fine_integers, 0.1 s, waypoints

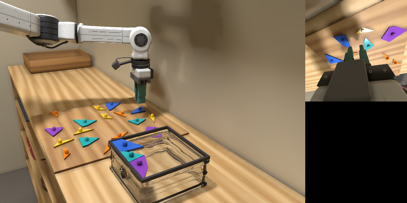R 878 62 82, -1 0 -100, -18 -98 0, 22. Base. Camera 422 -757 440, 49 79 -37, 85 -52 2
87806,6194,8183,31273,-2894,-115,2183,0,0,0

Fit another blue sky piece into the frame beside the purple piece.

90108,10433,5610,31285,-2792,53,2183,8,6,-2
